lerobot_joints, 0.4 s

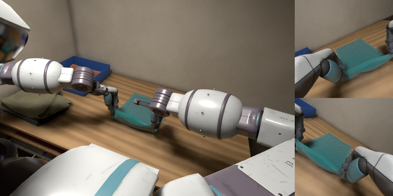R joints 109 50 -108 125 45 -66 88, 621 -109 84, -4 7 -100, 100 4 -4, 0, tips 25 49 153, 30 67 156, 7 57 153. L joints 85 56 -81 124 44 -66 77, 628 126 86, -3 -20 -98, -100 3 3, 0, tips 20 -51 154, 28 -68 155, 5 -63 154. Torso joints 517. Base. Camera 18 -248 683, 77 24 -58, 36 -93 9
{"right_j1.pos": 109.0, "right_j2.pos": 49.8, "right_j3.pos": -108.1, "right_j4.pos": 124.7, "right_j5.pos": 45.0, "right_j6.pos": -65.6, "right_j7.pos": 87.7, "right_grip.pos": 0, "right_thumb_x.pos": 25.1, "right_thumb_y.pos": 49.1, "right_thumb_z.pos": 152.6, "right_index_x.pos": 30.1, "right_index_y.pos": 66.9, "right_index_z.pos": 155.7, "right_middle_x.pos": 6.6, "right_middle_y.pos": 56.8, "right_middle_z.pos": 152.5, "left_j1.pos": 85.4, "left_j2.pos": 56.2, "left_j3.pos": -81.0, "left_j4.pos": 124.4, "left_j5.pos": 44.2, "left_j6.pos": -66.2, "left_j7.pos": 76.5, "left_grip.pos": 0, "left_thumb_x.pos": 20.2, "left_thumb_y.pos": -50.8, "left_thumb_z.pos": 154.0, "left_index_x.pos": 27.9, "left_index_y.pos": -68.2, "left_index_z.pos": 155.4, "left_middle_x.pos": 4.6, "left_middle_y.pos": -63.1, "left_middle_z.pos": 154.3, "t1.pos": 516.8, "forward.pos": 0.0, "left.pos": 0.0, "turn_left.pos": 0.0}

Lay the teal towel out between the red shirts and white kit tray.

{"right_j1.pos": 108.8, "right_j2.pos": 47.2, "right_j3.pos": -108.2, "right_j4.pos": 118.4, "right_j5.pos": 59.0, "right_j6.pos": -64.7, "right_j7.pos": 80.4, "right_grip.pos": 0, "right_thumb_x.pos": 25.8, "right_thumb_y.pos": 81.1, "right_thumb_z.pos": 137.3, "right_index_x.pos": 28.0, "right_index_y.pos": 40.3, "right_index_z.pos": 142.9, "right_middle_x.pos": 6.6, "right_middle_y.pos": 49.1, "right_middle_z.pos": 148.0, "left_j1.pos": 87.6, "left_j2.pos": 52.6, "left_j3.pos": -82.6, "left_j4.pos": 117.0, "left_j5.pos": 57.1, "left_j6.pos": -69.5, "left_j7.pos": 70.5, "left_grip.pos": 0, "left_thumb_x.pos": 25.6, "left_thumb_y.pos": -88.7, "left_thumb_z.pos": 135.6, "left_index_x.pos": 29.0, "left_index_y.pos": -42.5, "left_index_z.pos": 143.6, "left_middle_x.pos": 6.5, "left_middle_y.pos": -51.9, "left_middle_z.pos": 148.2, "t1.pos": 517.8, "forward.pos": 0.0, "left.pos": 0.0, "turn_left.pos": 0.0}
